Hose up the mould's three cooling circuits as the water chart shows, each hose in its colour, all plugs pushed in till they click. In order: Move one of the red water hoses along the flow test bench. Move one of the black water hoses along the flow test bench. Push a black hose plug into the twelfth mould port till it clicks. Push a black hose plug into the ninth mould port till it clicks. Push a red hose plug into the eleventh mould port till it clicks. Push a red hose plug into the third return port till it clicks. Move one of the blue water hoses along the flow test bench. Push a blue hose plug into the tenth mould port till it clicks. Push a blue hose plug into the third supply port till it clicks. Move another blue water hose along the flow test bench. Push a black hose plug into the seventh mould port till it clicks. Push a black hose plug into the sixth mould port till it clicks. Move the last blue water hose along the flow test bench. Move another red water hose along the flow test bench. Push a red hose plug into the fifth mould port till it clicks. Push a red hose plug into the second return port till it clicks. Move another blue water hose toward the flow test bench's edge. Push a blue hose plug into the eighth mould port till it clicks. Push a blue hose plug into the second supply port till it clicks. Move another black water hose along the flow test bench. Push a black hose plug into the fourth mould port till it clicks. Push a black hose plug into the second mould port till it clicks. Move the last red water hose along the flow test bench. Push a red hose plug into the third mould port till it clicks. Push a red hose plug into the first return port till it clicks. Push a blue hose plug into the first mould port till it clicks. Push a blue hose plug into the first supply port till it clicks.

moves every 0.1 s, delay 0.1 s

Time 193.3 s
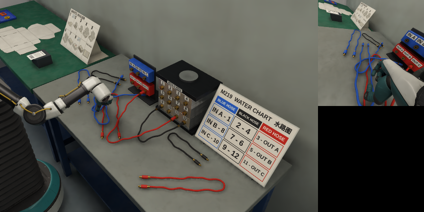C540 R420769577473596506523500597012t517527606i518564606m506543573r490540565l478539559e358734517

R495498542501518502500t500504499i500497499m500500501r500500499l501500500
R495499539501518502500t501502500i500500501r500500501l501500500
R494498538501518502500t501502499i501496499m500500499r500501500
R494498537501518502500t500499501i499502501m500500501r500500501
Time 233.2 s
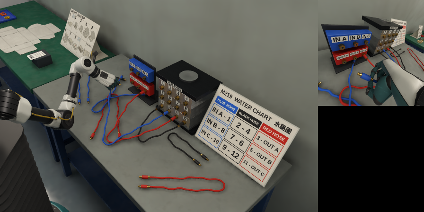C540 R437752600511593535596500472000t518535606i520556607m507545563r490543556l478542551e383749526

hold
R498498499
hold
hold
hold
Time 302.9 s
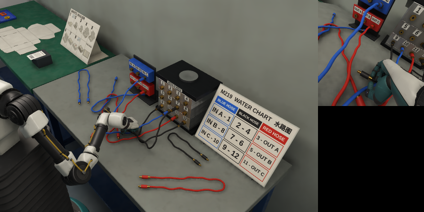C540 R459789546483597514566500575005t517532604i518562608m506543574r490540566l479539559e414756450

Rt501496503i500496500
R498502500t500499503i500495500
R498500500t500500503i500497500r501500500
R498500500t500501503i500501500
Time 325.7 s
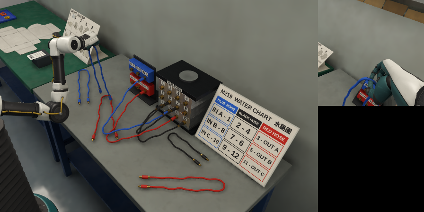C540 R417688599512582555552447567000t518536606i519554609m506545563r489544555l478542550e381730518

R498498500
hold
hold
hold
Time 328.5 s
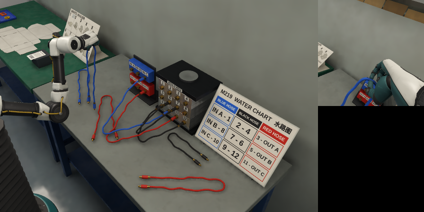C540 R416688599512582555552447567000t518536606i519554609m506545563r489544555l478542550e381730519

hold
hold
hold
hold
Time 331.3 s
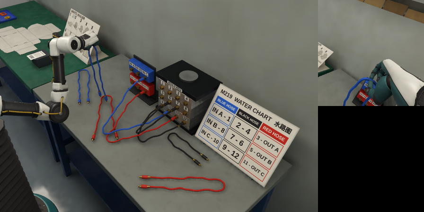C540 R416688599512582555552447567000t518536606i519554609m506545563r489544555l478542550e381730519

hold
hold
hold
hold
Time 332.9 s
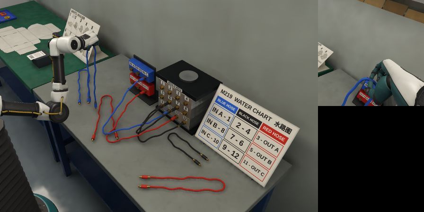C540 R416688599512582555552447567000t518536606i519554609m506545563r489544555l478542550e381730519

hold
hold
hold
hold
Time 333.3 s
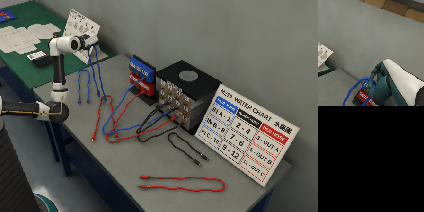C540 R416688599512582555552447567000t518536606i519554609m506545563r489544555l478542550e381730519

hold
R487498513500496499500
R475498527500491499500
R466498536500487500500
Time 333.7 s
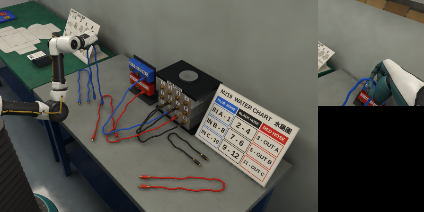C540 R412688605509582556548447570000t518536606i519554609m506545563r489544555l478542550e376730525

R464498537500484500500
R463499536500482500500
R462498535501480500500
R461498534501479500500
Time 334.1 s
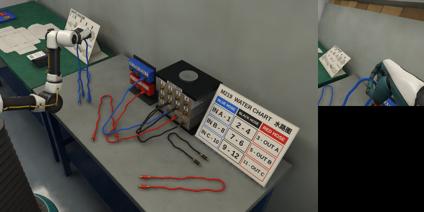C540 R396689621494582556528447580000t518536606i519554609m506545563r489544555l478542550e367728537

R462498532500478500500
R461498531500477500500
R459498531501477500500
R459498530501477500500
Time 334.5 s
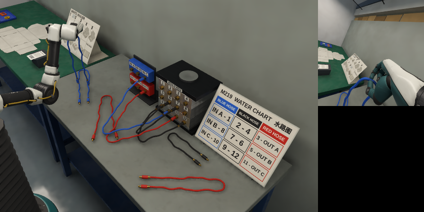C540 R380689634477582552501447585000t518536606i519554609m506545563r489544555l478542550e361721545

R458498529500477500500
R458498528500478500500
R456499527501479500500
R455499526501481500500
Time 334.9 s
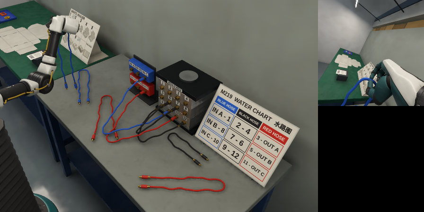C540 R362689647462582542474447581000t518536607i519554609m506545563r489544555l478542550e355710554

R454498525500482500500
R455497523500485500500
R457498521500488500500
R461499518500493500500
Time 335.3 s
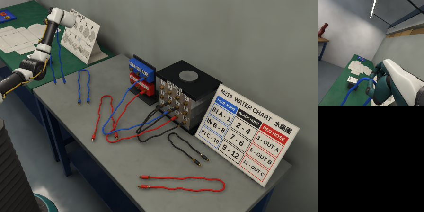C540 R344690657453582531456447573000t518536607i519554609m506545563r489544555l478542550e347695560

R467498514501496500500
R480498507
R492498501
hold
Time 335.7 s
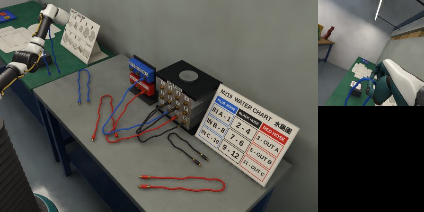C540 R335689661452582530453447571000t518536607i519554609m506545563r489544555l478542550e343690562

hold
hold
hold
hold
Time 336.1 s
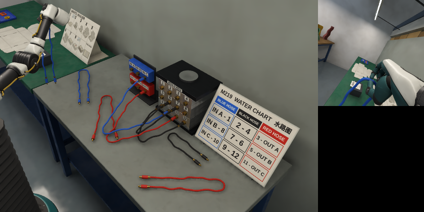C540 R335690661452582530454447571000t518536607i519554609m506545563r489544555l478542550e343691562

R497498498
hold
hold
hold
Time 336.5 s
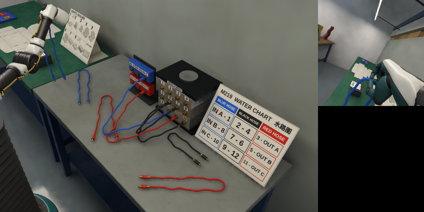C540 R335690661452582530454447571000t518536607i519554609m506545563r489544555l478542550e343691562

hold
hold
R505511491499500500500
R512524483498500499500
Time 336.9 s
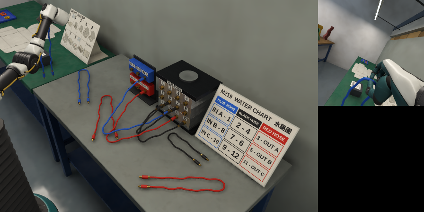C540 R335691660452582530453447571000t518536607i519554609m506545563r489544555l478542550e343694561

R519534477497500498500
R522533473497500498500
R524534469497500498500
R526530467497499498500
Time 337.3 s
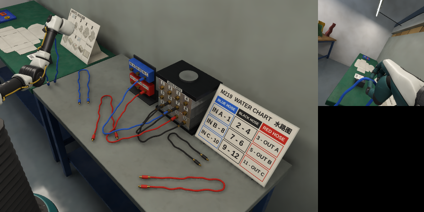C540 R345706649454585527453451573000t518536607i519554608m506545563r489544555l478542550e348712556

R527526466497499498500
R529523464496499498500
R530521463496500498500
R531519463496500498500
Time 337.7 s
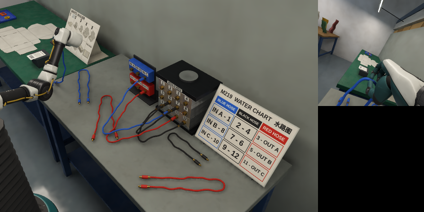C540 R358717634457587523451456575000t518536607i519554608m506545563r489544555l478542550e357724546

R529520463496499498500
R528522463496499498500t502518489i504483488
R526524464495500497500t501515491i503485490
R525525465495500497500t502517490i504484489
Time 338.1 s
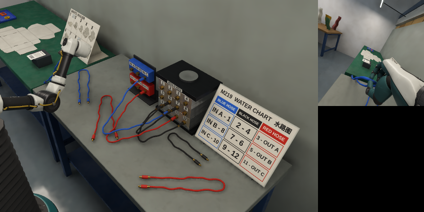C540 R370727618460590518449462578000t518536607i519554609m506545563r489544555l478542550e367732534

R524527465495500497500t501513493i503487492m500500499
R523529465494500496500t500510495i502490494
R522531465494499496500
R520532466494499496500
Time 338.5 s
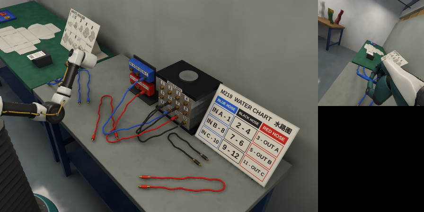C540 R381740603465593511448471580000t518535607i519554609m507545562r489544555l478542550e374737520

R519533467494500496500m500500501
R518534467493500496500
R516536467493500496500
R515537468493500495500
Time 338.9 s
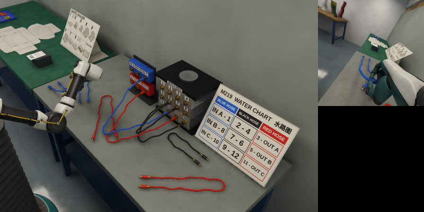C540 R389755589470595502446482582000t518535607i520554609m506545563r489544555l478542550e378740507

R512538469493500495500
R510538470493500496500t500511494
R506540472494500496500t500510495
R502540476494499496500
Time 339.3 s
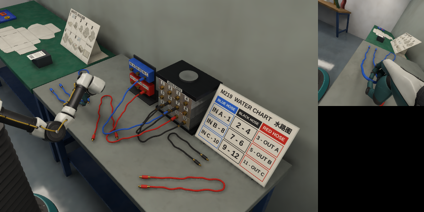C540 R394772576476597492446493584000t518535607i520554609m506545563r489544555l478542550e379744496

R499537481495499496500
R499531487497500497500t500511494
R499525492498500498500t500510495
R499518495
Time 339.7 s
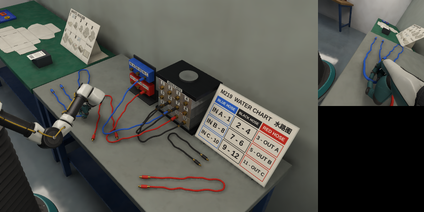C540 R394787570479597487445499583000t518535607i520554609m506545563r489544555l478542550e376748492

R499509498
R499502499
hold
hold
hold
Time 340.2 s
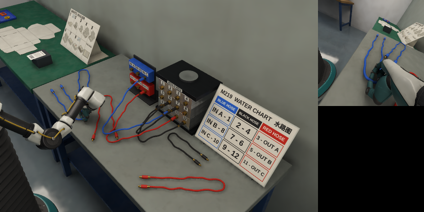C540 R394789570480597487445500583000t518535607i520554609m506545563r489544555l478542550e375749492

hold
R499498500
hold
R499498500
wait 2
Rt500508496i501493495m500500501r500499501l500499501
Rt499499500i499504498m500499505r500500503l501498504
Rt498488500i497516499m500498508r500498508l501498506
Rt498485500i497519499m500500506r500498506
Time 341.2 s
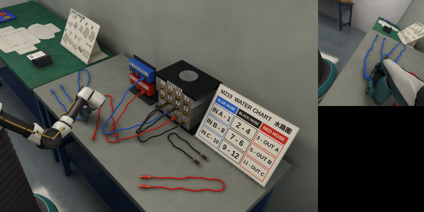C540 R394789570480597487445500583004t517532607i518560608m507544568r490542559l478540554e375749493

Rt499487500i498515500m500500506
Rm500500504r500500502l500500502
Rr500500502
Rt500499499r500500502l500500502
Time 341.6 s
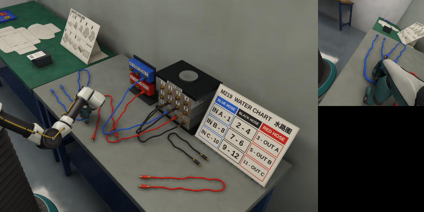C540 R394789570480597487445500583025t517519607i516575608m506543574r490541564l478540558e375749493

hold
R499499500r500499501l501500501
Rr500499501
R499499499l501499501
R499499499
hold
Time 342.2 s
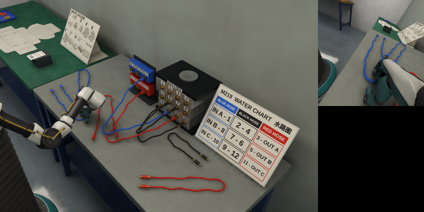C540 R395790570480597487445500583025t517519606i516575608m506543574r490540566l479539560e375749493

R499498500
R499495500
R499492500
R499489499
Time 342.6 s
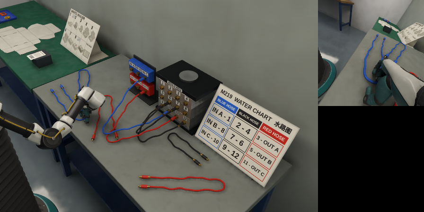C540 R395789570480597487445500583025t517519606i516575608m506543574r490540566l479539560e375748493

R498484499
R498479499
R499474500
R499473500
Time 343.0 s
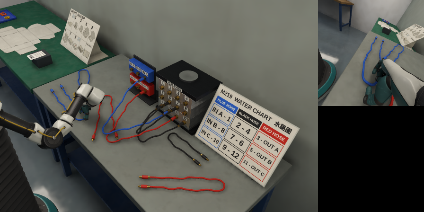C540 R395781570480597487445500583025t517519606i516575608m506543574r490540566l479539560e377746492

R499477499
R499487499
hold
hold
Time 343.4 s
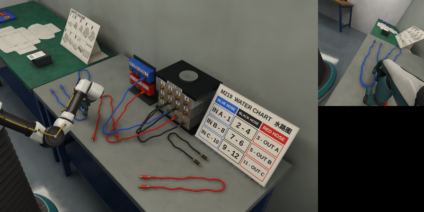C540 R395776570480597487445500583025t517519606i516575608m506543574r490540566l479539560e379744491

R503487500500502500500t500504500i500495500
R510477500500504500500
R523475499500509500500i500495500
R533481498500513500500i500497500
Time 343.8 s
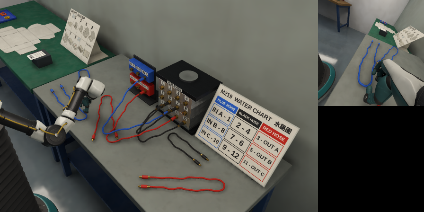C540 R400769570479597488451500587019t516523606i517570608m506543574r490540566l479539560e383740490

R541486498500515500500
R544488499500515500500t501503500i500499500
R545489499500514499500t500501500i500497499l500500499
R543490499500512499500t500502500i500499500l500501500
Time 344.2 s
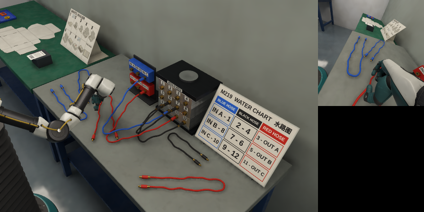C540 R418764569476597493470500595016t517525606i517567607m506543574r490540566l479539560e388733492

R537491499500508499500t500502499i500497499l500500499
R528492499500505499500t501501500i500501500l500500501
R515495499
Rt500500501
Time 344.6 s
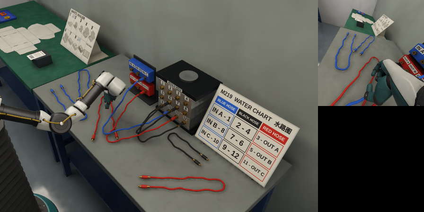C540 R431762569476597495478500598014t518526606i517567607m506543574r490540566l478539560e390728498

Rl501500500
hold
hold
hold
B502501499
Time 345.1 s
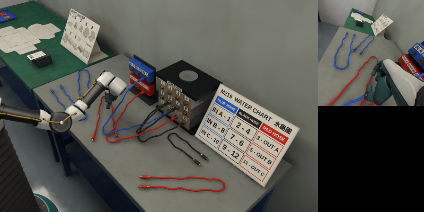C540 R431762569477597495478500598014t517527607i517567607m506543574r490540566l479539560e390728498

B507505498
B514511496
B522518493
R497498503 B530523490
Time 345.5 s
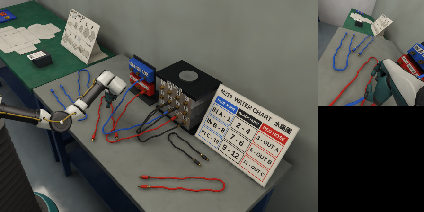C540 R430762573477597495480500598014t517527607i517567607m506543574r490540566l479539560e388728504

B536527489
B541531487
B545534486
B548536485
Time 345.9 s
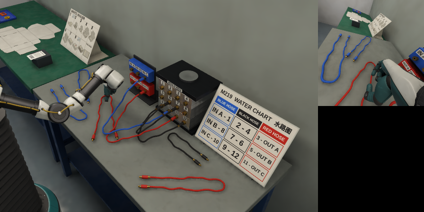C540 R426762590476597496484500599014t517527607i517567607m506543574r490540566l479539560e382728520

B549537484
B548537484
B548536485
B546534486
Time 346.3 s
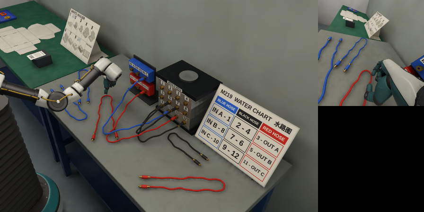C540 R424762606476597497488500599014t517527607i517567607m506543574r490540566l479539560e376728540

B541531487
B536528488
B531523490
B523518493
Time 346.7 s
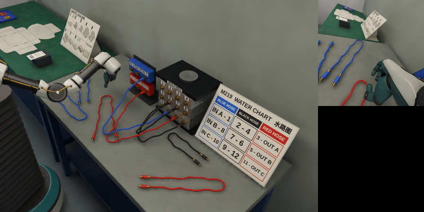C540 R423762620476597498491500600014t517527607i517567607m506543574r490540566l479539560e373728554

B515512495
B508506497
hold
hold
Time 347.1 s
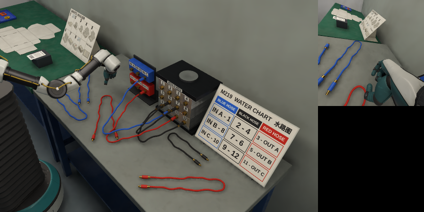C540 R422762623476597498492500600014t517527607i517567607m506543574r490540566l479539560e372728558

hold
hold
R496512502t500502500i500498501
R496525502t500502499i500499500l500500499
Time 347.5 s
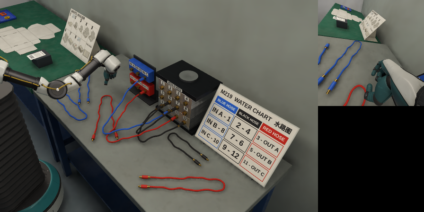C540 R422763623476597498492500600013t517527607i517567607m506543574r490540566l479539560e371729559

R496533501t501506498i501495498m500500498r500501498l500500498
R497531501t500501499i500498499m499500500r500501500l500500499
R496532501t500504499i500495499m500500498r500500499l500500499
R496531502t500499501i500500501m500500501r500500501l500500501
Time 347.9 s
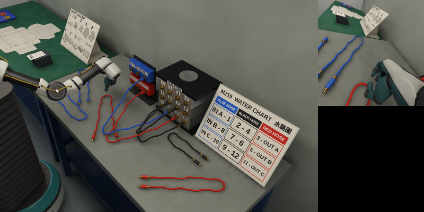C540 R421778624476597498492500600008t517531605i518563607m506543573r490541565l479539559e369733561

R496528501t500503499i500496499m500500499r500500499l500500499
R497524501t500498501i500502501m500500502r500500501l500500501
R498518500
R498512500
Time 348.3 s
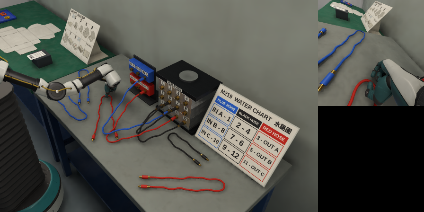C540 R421789625476597498492500600008t517531606i518564607m506543574r490540566l478539559e367735565

R499505499
Rl501500500
R498499499500499500500
hold
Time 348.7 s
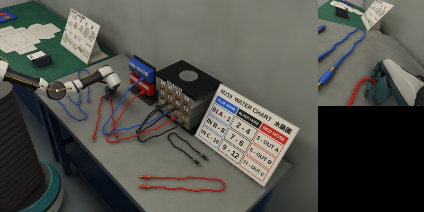C540 R421791625476597498492500600009t518530606i518564607m506543574r490540566l479539559e367735566

Ri499500500
Rt500504501i500496501
hold
Ri501495500
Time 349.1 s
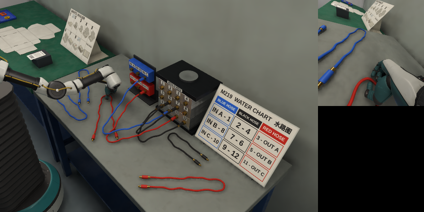C540 R421791625476597498491500600005t518533606i518562608m506543574r490540566l479539559e367734567

Rt500502500i501495500
Ri500495500
Rt499502500i500495500
Rt499503500i500495500
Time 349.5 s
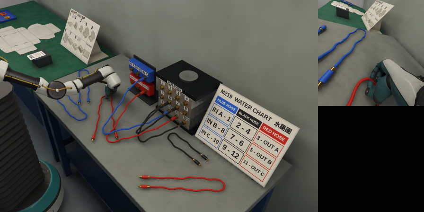C540 R421791625476597498491500600000t518535606i519556608m506543574r490540566l479539559e367734567

Ri501495500
Rt500503500i501495499
Rt500500499i500498499
Rt500507496i501492495m500500498r500500499l500500499
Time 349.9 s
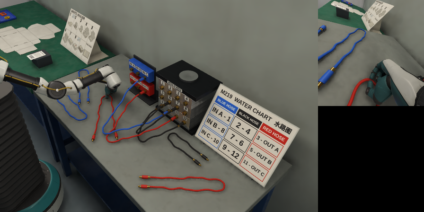C540 R421791625476597498491500600000t518535606i519554608m506543574r490540566l479539559e367734567

Rt501514492i503486491m500500497r500500497l500500497
Rt502519489i504482488m500500497l501500497
Ri504483488m500500497r500500497
Rm500500497r500500497l501501498
Rm500500497l500500498
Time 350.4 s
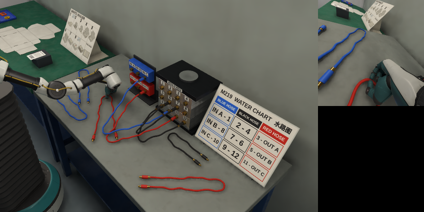C540 R421791625476597498491500600000t518536606i519553608m507543570r490540562l479539556e367734567

Rm500500497r500500497l500500498
Rm500500497l500500498
R498497500m500500497r500501497l500501498
R497488500m500500497l500501498
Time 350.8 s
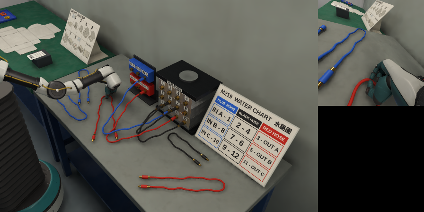C540 R421791625476597498491500600000t518536606i519553608m507543566r490540559l479540553e367734567

R497477500501500500500i504483488m500501498r500501498
R498464499503500500500t501515492i503486491m500501498r500501498l500501498
R499454498505500500500t501511494i502490494m500501498
R499447499507500500500t501509495i502491495r500501499l500501499
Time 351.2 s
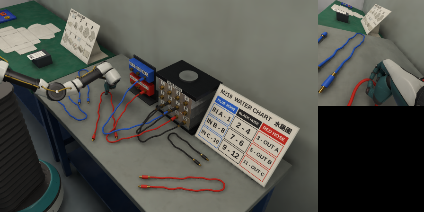C540 R421778625476597501491496600000t518536607i519553608m507545563r490542556l478541551e369733560

R498445499508500501500t501511494i502489493r499502499
R499445500508500502500t501513493i502487492
R499444500509500502500t501515491i502486490
R498444500510500501500t501517490i503484489
